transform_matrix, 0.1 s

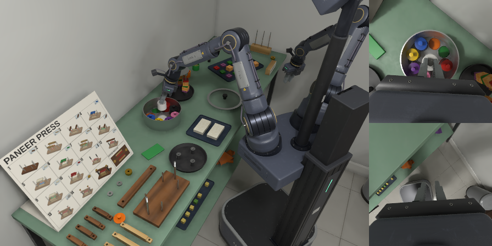R 354 -302 97, 20 -3 -98, -13 -99 0, 22. L 523 416 125, 18 31 -93, 86 -52 0, 13. Base. Camera -591 977 1067, 64 -40 -66, -52 -85 1
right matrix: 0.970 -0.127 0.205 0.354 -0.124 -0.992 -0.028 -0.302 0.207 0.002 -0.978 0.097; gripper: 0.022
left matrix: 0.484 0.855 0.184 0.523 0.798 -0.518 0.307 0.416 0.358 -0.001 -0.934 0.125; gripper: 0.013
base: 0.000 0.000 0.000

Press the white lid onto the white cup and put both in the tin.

right matrix: 0.970 -0.127 0.205 0.354 -0.124 -0.992 -0.028 -0.302 0.207 0.002 -0.978 0.096
left matrix: 0.484 0.855 0.185 0.523 0.798 -0.519 0.308 0.416 0.359 -0.002 -0.933 0.093; gripper: 0.000
